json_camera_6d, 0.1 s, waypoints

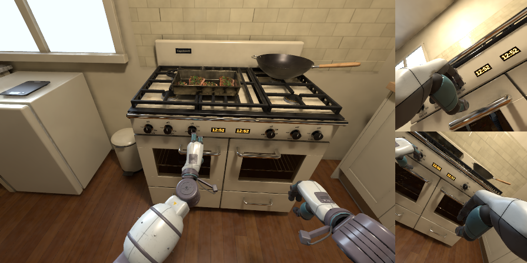R 331 243 595, 5 55 83, 10 -83 54, 18, tips 21 39 153, 30 77 155, 6 77 154. L 0 69 837, 4 -19 98, -2 98 19, 45, tips 21 -23 153, 30 -88 155, 6 -88 154. Base. Head 22 37. Camera 1323, 0 -80 -60
{"right": {"position": [0.331, 0.243, 0.595], "rotation": [-0.994, -0.056, 0.098, 0.101, -0.833, 0.544], "gripper": 0.018, "thumb": [0.021, 0.039, 0.153], "index": [0.030, 0.077, 0.155], "middle": [0.006, 0.077, 0.154]}, "left": {"position": [0.000, 0.069, 0.837], "rotation": [0.999, 0.026, -0.040, -0.018, 0.982, 0.186], "gripper": 0.045, "thumb": [0.021, -0.023, 0.153], "index": [0.030, -0.088, 0.155], "middle": [0.006, -0.088, 0.154]}, "base": [0.000, 0.000, 0.000], "head": [0.385, 0.646]}

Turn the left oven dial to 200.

{"right": {"position": [0.331, 0.242, 0.595], "rotation": [-0.994, -0.057, 0.091, 0.098, -0.832, 0.546], "gripper": 0.017, "thumb": [0.021, 0.039, 0.153], "index": [0.030, 0.077, 0.155], "middle": [0.006, 0.078, 0.154]}, "left": {"position": [-0.019, 0.052, 0.820], "rotation": [0.999, 0.029, -0.036, -0.009, 0.886, 0.464], "gripper": 0.058, "thumb": [0.021, -0.016, 0.153], "index": [0.030, -0.095, 0.154], "middle": [0.006, -0.095, 0.154]}, "base": [0.000, 0.000, 0.000], "head": [0.371, 0.648]}
